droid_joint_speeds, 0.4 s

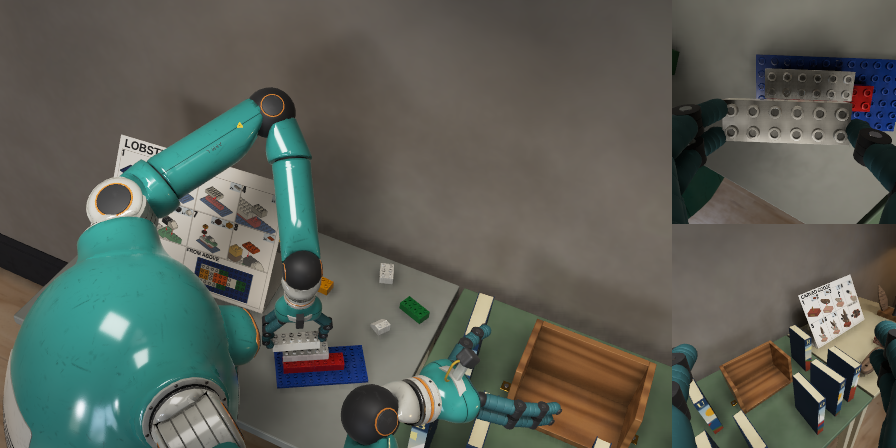R joints 27 74 44 135 -113 83 -52, 429 -382 535, 97 7 -21, 6 -100 -4, 126, tips 0 -75 146, 12 74 147, -12 74 147. L joints 117 42 -111 127 -91 63 86, 321 96 117, 3 15 -99, 95 -31 -2, 87, tips 0 55 145, 12 -49 147, -12 -51 147. Torso joints 469. Base. Camera -127 -890 1439, 34 65 -68, 91 -42 6

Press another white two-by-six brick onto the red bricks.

[0.00, 0.00, 0.00, 0.00, 0.00, 0.00, 0.00, 0.00, 0.000, 0.000, 0.000, 0.000, 0.000, 0.000, 0.000, 0.000, 0.000, 0.00, 0.00, 0.00, 0.00, 0.00, 0.00, 0.00, 0.43, 0.000, 0.000, 0.000, 0.000, 0.000, 0.000, 0.000, 0.000, 0.000, 0.000, 0.049, -0.040, -0.025]
